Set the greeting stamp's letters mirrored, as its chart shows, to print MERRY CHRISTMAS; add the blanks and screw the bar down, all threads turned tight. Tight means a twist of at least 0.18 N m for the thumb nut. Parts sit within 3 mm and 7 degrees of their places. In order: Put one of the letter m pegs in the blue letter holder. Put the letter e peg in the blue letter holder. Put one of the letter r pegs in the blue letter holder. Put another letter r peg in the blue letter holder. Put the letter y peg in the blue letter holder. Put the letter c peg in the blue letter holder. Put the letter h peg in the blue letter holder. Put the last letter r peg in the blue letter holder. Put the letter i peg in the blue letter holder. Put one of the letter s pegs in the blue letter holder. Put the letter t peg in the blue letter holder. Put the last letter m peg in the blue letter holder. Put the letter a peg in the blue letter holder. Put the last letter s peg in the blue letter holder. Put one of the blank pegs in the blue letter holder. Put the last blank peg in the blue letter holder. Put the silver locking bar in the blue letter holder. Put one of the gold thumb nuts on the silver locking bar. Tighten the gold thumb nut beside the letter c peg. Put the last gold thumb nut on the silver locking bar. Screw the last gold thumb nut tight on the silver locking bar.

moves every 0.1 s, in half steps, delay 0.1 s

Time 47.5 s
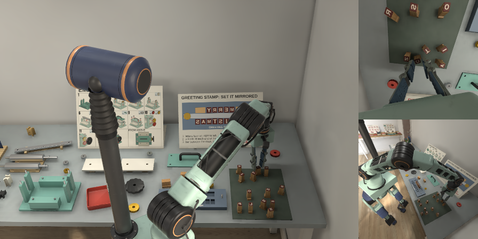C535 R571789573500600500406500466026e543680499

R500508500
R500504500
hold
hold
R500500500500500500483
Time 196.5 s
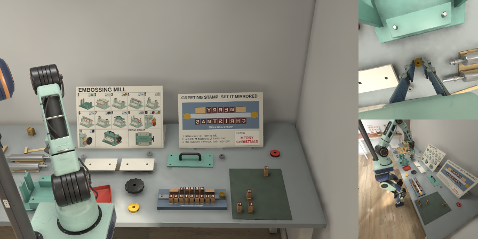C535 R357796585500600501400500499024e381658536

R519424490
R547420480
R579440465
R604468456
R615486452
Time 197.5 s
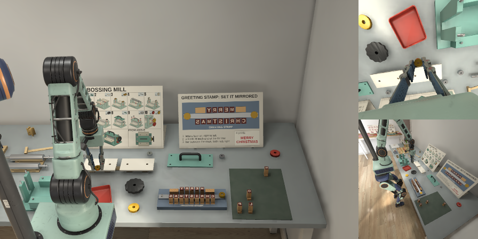C535 R403778566499600501401500487024e404639513

R600500456500404500500
R589500461498398498500
R581500466498394498500
R579500467500392498500
R577500467500394500500
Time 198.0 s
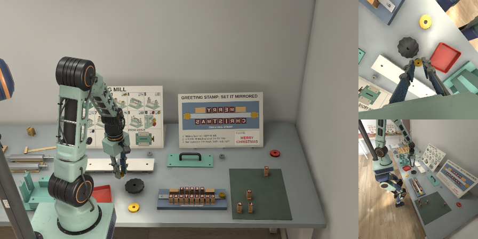C535 R428779555499600500450500414024e417637506

R575498467500392498500
R576500469500392498500
R577500467500394498500
R583500464500394500500
R583502464500404500500
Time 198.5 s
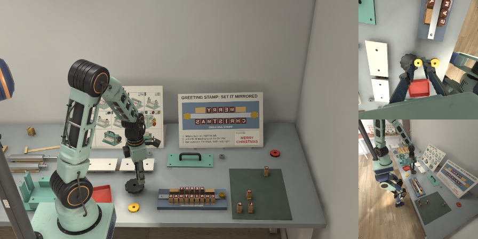C535 R447779547500600500537500407024e428637499

R583508464502416500500e561514461
R570516470502436498500e567520462
R555528477500456498500e566526472
R532532488500476498500e554526485
R513532496500490500500e539522497
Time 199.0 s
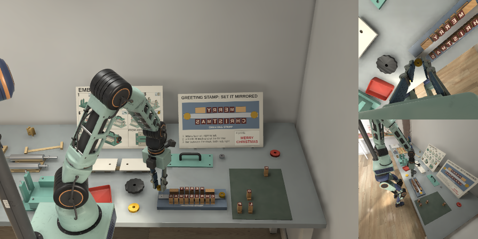C535 R468783538500600500589500454024e445642490

R502522498e522512505
Re508504503
hold
hold
R500502500500500498500
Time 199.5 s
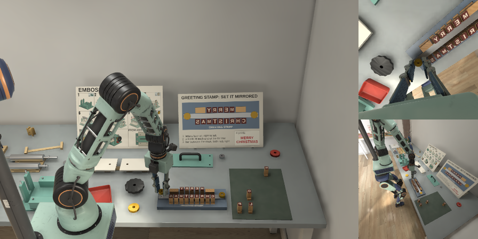C535 R469787537500600500590500455024e450645490

R500504500
R500506502502502498500e506504497
R500510500e513506496
R498512500500500500500e512508499
R500500500500500500500
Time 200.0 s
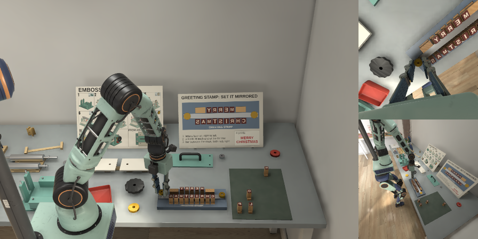C535 R469788538502600502589499455025e451646490

hold
hold
hold
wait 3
R500498500
R500496502
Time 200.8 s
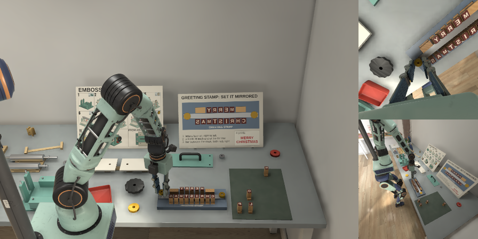C535 R469788538502600502589499455024e452646489

R500500502
R500506500
R500510500e514508498
R500500500e500500500
hold
